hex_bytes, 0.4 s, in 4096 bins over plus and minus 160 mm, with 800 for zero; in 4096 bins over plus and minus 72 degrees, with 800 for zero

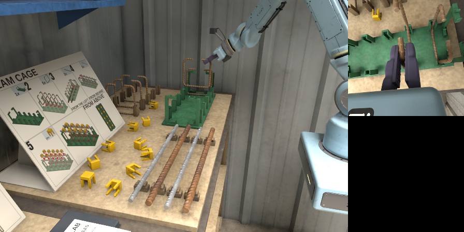R 141 262 1220, -79 58 22, 27 0 96, 8. Base. Camera 468, 0 39 92, 100 0 0

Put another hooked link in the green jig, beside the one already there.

70A8018AC800800800FE0800800800
